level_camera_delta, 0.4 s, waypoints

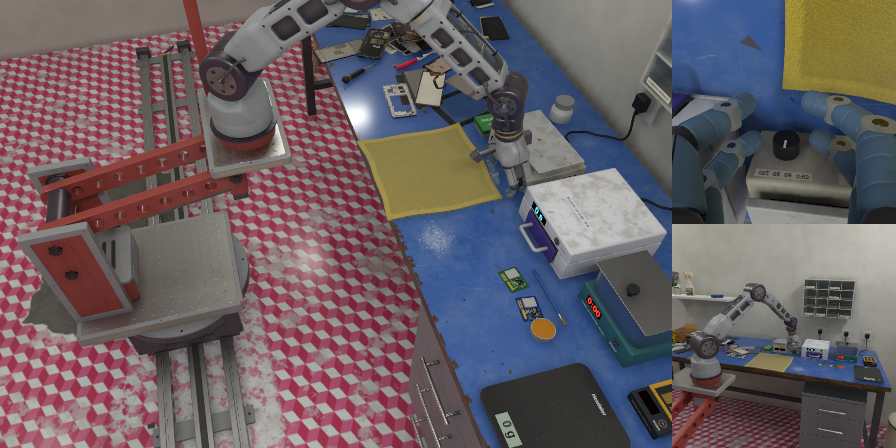R 380 990 942, 20 98 -6, -31 12 94, 35, tips 18 -30 147, 18 22 146, -18 30 147, -18 -27 147. Base. Camera 1784, -2 77 64, 100 3 0

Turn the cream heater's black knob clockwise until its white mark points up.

R454439497500500500511t500499500i500509500m500500500r500496500 B500500500
